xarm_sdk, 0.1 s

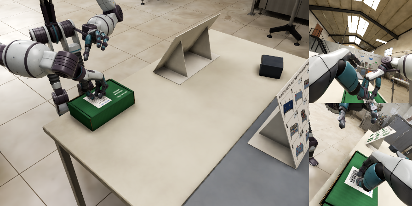R 684 -70 892, -1 -1 -100, -23 97 0, 7, tips 24 46 151, 30 72 153, 6 75 153. L 530 16 1022, 76 -56 -34, -62 -44 -65, 99, tips 21 1 154, 30 -118 155, 6 -118 155. Base. Camera 1611 -395 1618, -63 45 -63, 58 81 0
right.set_servo_cartesian([683.9, -69.6, 892.0, -179.8, -0.4, -166.8])
right.set_gripper_position(47)
right.move_thumb(24.3, 46.5, 151.1)
right.move_index(29.8, 71.9, 152.8)
right.move_middle(5.8, 74.9, 153.3)
left.set_servo_cartesian([529.9, 15.7, 1021.6, -117.8, -42.7, -106.7])
left.set_gripper_position(706)
left.move_thumb(20.9, 1.5, 153.6)
left.move_index(30.0, -117.9, 154.7)
left.move_middle(6.1, -117.7, 154.6)
base.move(0.0, 0.0, 0.0)

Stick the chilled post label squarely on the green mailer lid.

right.set_servo_cartesian([707.9, -63.3, 888.6, -179.7, -0.2, -166.9])
right.set_gripper_position(66)
right.move_thumb(21.6, 44.1, 151.7)
right.move_index(29.8, 74.1, 153.4)
right.move_middle(5.8, 74.8, 153.0)
left.set_servo_cartesian([530.4, 15.9, 1020.8, -117.9, -42.7, -106.7])
left.set_gripper_position(707)
left.move_thumb(21.0, 1.4, 153.6)
left.move_index(30.0, -118.2, 154.7)
left.move_middle(6.1, -117.7, 154.5)
base.move(-0.1, 0.0, 0.0)
